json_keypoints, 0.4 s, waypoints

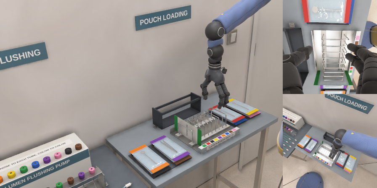R 581 -312 152, -1 0 -100, -94 35 1, 93, tips 0 -59 176, 15 57 178, -15 57 178. Base. Camera 21 936 859, 57 -69 -44, -79 -61 -6
{"arm": {"points": [582.0, -312.5, 271.7, 633.9, -331.9, 151.1, 527.5, -292.6, 152.3], "thumb": [0.0, -58.7, 176.5], "index": [15.2, 57.3, 177.9], "middle": [-15.2, 57.2, 178.0]}, "base": [0.0, 0.0, 0.000]}

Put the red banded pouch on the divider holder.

{"arm": {"points": [569.5, -374.9, 271.5, 624.0, -365.0, 150.8, 511.8, -384.1, 152.2], "thumb": [0.0, -59.1, 176.4], "index": [15.2, 57.6, 177.9], "middle": [-15.2, 57.6, 178.0]}, "base": [0.0, -0.2, 0.000]}
